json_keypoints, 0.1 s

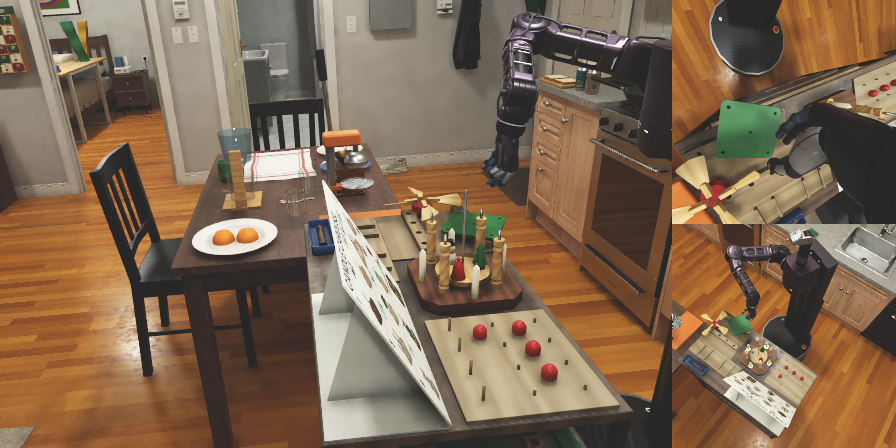R 435 -24 179, 60 -39 -70, -44 58 -69, 27, tips 12 19 105, 20 59 105, 5 59 105, -8 33 55, -18 33 50. Base. Camera 449 1265 617, 26 -88 -40, -96 -26 -5
{"arm": {"points": [363.1, 22.7, 263.7, 445.3, -37.1, 195.7, 424.6, -10.0, 163.2], "thumb": [12.4, 19.3, 104.7], "index": [20.3, 59.0, 105.5], "middle": [5.5, 59.1, 105.3], "ring": [-8.0, 33.3, 54.9], "little": [-18.2, 33.0, 50.1]}, "base": [0.0, 0.0, 0.000]}

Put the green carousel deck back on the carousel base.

{"arm": {"points": [338.9, -18.0, 246.8, 440.8, -53.0, 188.8, 416.4, -33.4, 153.4], "thumb": [12.3, 19.4, 104.7], "index": [20.4, 58.7, 105.5], "middle": [5.5, 59.8, 105.0], "little": [-18.1, 33.1, 50.1]}}
